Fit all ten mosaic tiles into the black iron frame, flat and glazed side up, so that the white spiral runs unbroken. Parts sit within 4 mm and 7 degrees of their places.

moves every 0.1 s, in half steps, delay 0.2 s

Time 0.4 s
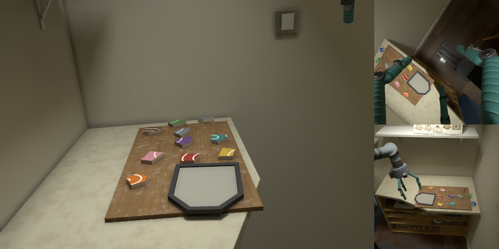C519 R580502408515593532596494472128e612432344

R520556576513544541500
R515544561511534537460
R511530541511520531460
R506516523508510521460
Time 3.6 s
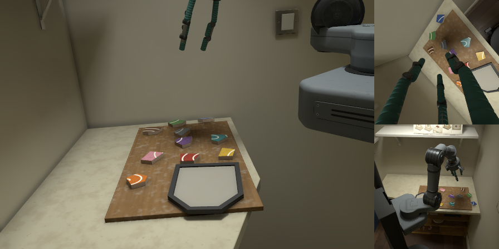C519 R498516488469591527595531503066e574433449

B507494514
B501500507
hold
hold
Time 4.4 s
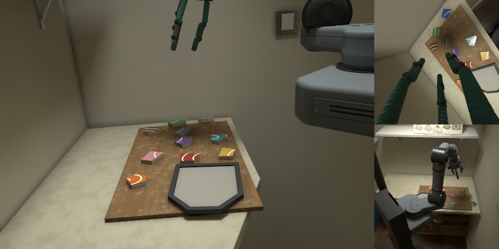C519 R493516488467591525594532508066e572433453

R500502500
R500510502e500510500
R500524500e500524500
R500536498e500536500
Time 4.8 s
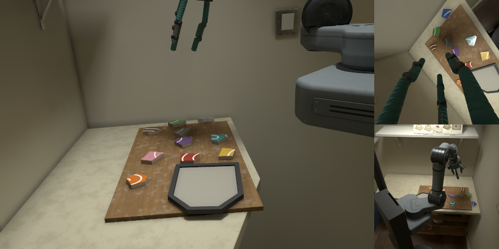C519 R493517488467591525594532508066e571433453

R500546500e498540500
R500550502e498542502
R500548500e500542502
R500542500e500542500
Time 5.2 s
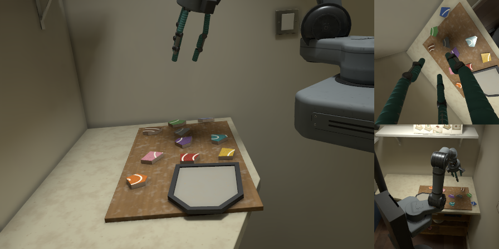C519 R493527488467591525594532508066e571442453

R500540500e500542498
R500540498e500542500
R500540500e500540500
R500538500e500540500
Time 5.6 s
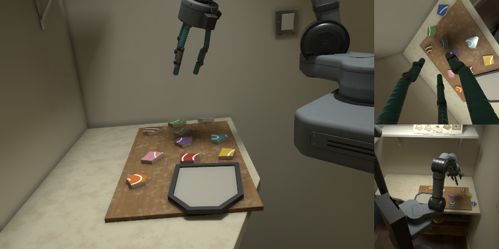C519 R493536488467591525594532508066e571451453

R500540500e500540500
R500540500e500540500
R500538500e500540500
R500538500e500540500
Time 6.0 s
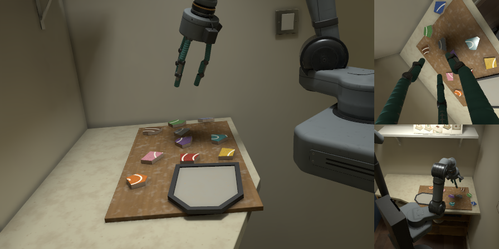C519 R493545488467591525594532508066e571460453

R500532500e502540498
R500520500e504532498
hold
hold
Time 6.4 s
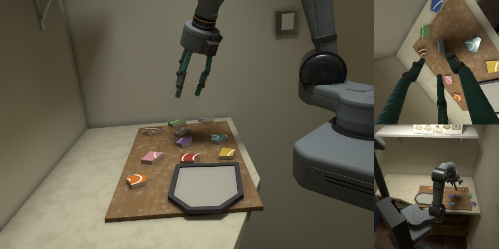C519 R493551488467591525594532508066e572468453

hold
hold
hold
R491514515490510495500
R481530534481522488500
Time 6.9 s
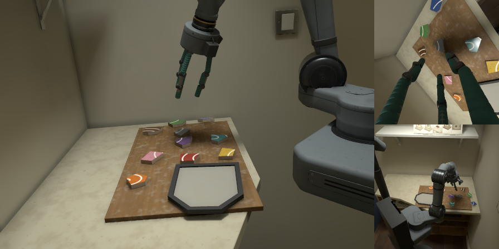C519 R493551488467591525594532508066e572468453

R470558550473536486500
R467578553471546485500
R476584542473546484500
R485580529477540482500
